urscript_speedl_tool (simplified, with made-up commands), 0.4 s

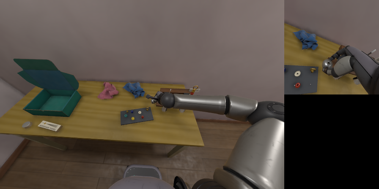R 77 502 381, -38 91 14, 36 0 93, 14, tips 13 21 104, 12 58 105, 5 38 53, -9 35 48. Base. Camera 693, 0 76 65, 100 0 0

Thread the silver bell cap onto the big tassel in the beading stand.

speedl(in_tool([-0.016, 0.059, -0.206, 0.26, 0.00, -0.58]), a=5)
rq_move(255)
set_thumb([0.000, 0.000, 0.000])
set_index([0.000, 0.000, 0.000])
set_middle([0.000, 0.000, 0.000])
set_ring([0.000, 0.000, 0.000])
set_base([0.000, 0.000, 0.000])
